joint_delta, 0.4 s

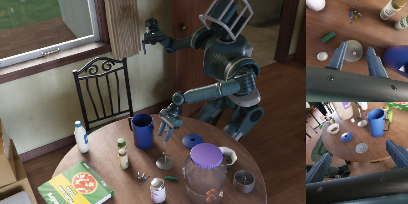R joints 36 53 4 119 -63 85 -20, 381 -201 347, 20 88 -42, 97 -25 -6, 110. L joints -44 129 33 103 -94 51 61, 546 346 188, 47 12 -87, 23 -97 -1, 41. Torso joints 314. Base. Camera 956 1509 1317, -24 -76 -60, -94 34 -5

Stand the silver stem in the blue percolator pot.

L478500485515461474537500 B500500500
